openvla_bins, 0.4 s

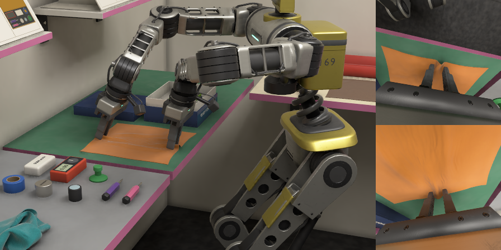R -242 22 1755, -38 82 44, -34 32 -88, 22. L -40 48 1690, -20 89 40, -33 32 -89, 22. Base. Camera 639, 0 -94 -34

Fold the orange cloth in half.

128 128 128 127 128 127 22 128 128 128 128 128 128 21 128 128 128
